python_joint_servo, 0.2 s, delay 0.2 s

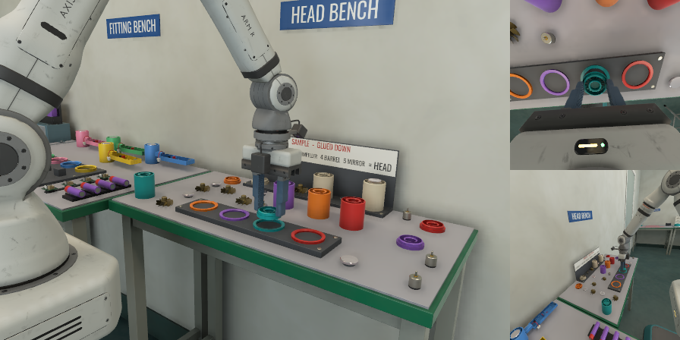R joints 18 24 121 0 35 -18, 480 -136 52, 0 0 -100, 0 -100 0, 42. Torso joints 418. Camera -137 -569 315, 77 59 -24, 61 -79 2
arm.servo_j([0.313, 0.426, 2.105, 0.000, 0.616, -0.314])
arm.gripper.move(0.042)
torso.move(0.418)

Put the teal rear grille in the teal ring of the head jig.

arm.servo_j([0.315, 0.466, 2.112, 0.000, 0.570, -0.316])
arm.gripper.move(0.033)
